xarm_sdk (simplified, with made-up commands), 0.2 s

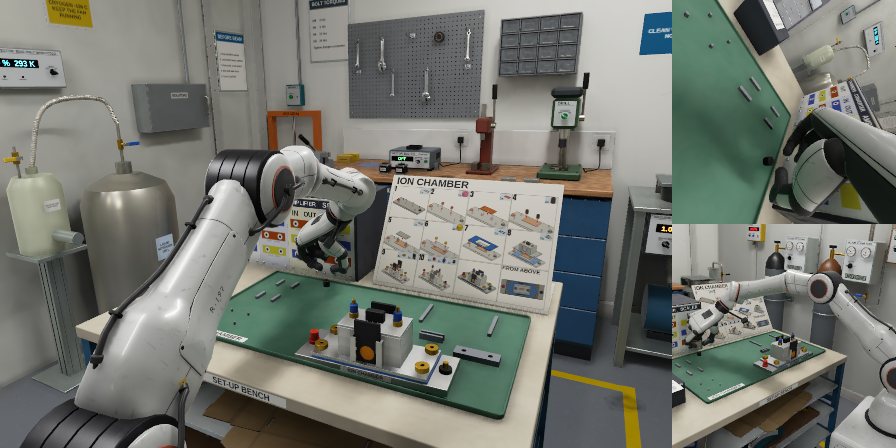R 866 148 47, 44 -7 -90, 14 99 -1, 11, tips 25 44 155, 25 90 157, 9 61 105, -14 57 94, -30 56 84. Base. Camera -169 -343 491, 88 40 -27, 40 -91 -3
arm.set_servo_cartesian([865.5, 148.4, 46.9, -179.3, 26.3, 172.1])
arm.set_gripper_position(69)
arm.move_thumb(24.5, 43.6, 155.0)
arm.move_index(25.0, 90.3, 156.7)
arm.move_middle(8.7, 61.4, 105.2)
arm.move_ring(-13.7, 57.1, 93.8)
arm.move_little(-30.0, 56.0, 84.2)
base.move(0.0, 0.0, 0.0)

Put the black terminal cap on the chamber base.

arm.set_servo_cartesian([870.1, 152.0, 43.5, -180.1, 26.8, 172.7])
arm.set_gripper_position(68)
arm.move_thumb(24.6, 43.6, 155.0)
arm.move_index(24.9, 90.1, 156.6)
arm.move_middle(8.6, 61.6, 105.5)
arm.move_ring(-13.7, 57.1, 93.3)
arm.move_little(-29.8, 56.0, 84.0)
